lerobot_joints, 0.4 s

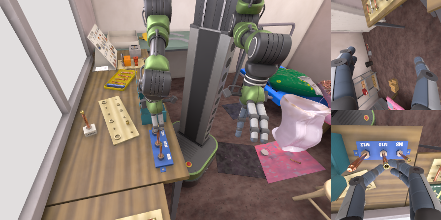R joints -41 30 45 -8 -108 -18, 452 95 145, 2 9 -100, 53 84 9, 9, tips 0 -11 145, 12 13 146, -12 17 146. L joints 29 -23 122 0 -94 1, 380 389 258, 62 35 -71, -61 -35 -71, 126, tips 0 75 145, 12 -74 147, -12 -74 147. Torso joints 829. Base. Camera 759 396 601, -58 -48 -65, -65 76 1
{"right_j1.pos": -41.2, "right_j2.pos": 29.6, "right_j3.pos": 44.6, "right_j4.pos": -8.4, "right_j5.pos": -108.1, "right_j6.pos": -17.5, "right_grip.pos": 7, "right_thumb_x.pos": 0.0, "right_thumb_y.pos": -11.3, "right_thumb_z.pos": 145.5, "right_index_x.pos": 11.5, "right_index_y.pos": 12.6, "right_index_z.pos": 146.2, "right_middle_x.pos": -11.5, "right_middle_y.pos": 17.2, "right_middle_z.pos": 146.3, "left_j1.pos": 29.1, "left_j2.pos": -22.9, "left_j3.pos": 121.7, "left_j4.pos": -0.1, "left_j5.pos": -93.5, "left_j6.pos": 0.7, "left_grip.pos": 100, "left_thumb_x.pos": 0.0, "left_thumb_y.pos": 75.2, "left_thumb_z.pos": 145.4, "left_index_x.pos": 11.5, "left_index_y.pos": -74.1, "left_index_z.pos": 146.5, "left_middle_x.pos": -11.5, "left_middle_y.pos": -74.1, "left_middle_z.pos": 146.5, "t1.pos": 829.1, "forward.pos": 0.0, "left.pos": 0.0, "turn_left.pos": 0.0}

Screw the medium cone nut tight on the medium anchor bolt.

{"right_j1.pos": -35.2, "right_j2.pos": 23.3, "right_j3.pos": 54.5, "right_j4.pos": 26.3, "right_j5.pos": -102.6, "right_j6.pos": 43.4, "right_grip.pos": 0, "right_thumb_x.pos": 0.0, "right_thumb_y.pos": -7.6, "right_thumb_z.pos": 144.1, "right_index_x.pos": 11.5, "right_index_y.pos": 7.7, "right_index_z.pos": 144.6, "right_middle_x.pos": -11.5, "right_middle_y.pos": 16.9, "right_middle_z.pos": 146.3, "left_j1.pos": 29.1, "left_j2.pos": -22.9, "left_j3.pos": 121.7, "left_j4.pos": -0.1, "left_j5.pos": -93.5, "left_j6.pos": 0.7, "left_grip.pos": 100, "left_thumb_x.pos": 0.0, "left_thumb_y.pos": 75.2, "left_thumb_z.pos": 145.4, "left_index_x.pos": 11.5, "left_index_y.pos": -74.1, "left_index_z.pos": 146.5, "left_middle_x.pos": -11.5, "left_middle_y.pos": -74.1, "left_middle_z.pos": 146.5, "t1.pos": 829.0, "forward.pos": -0.1, "left.pos": -0.1, "turn_left.pos": 0.0}
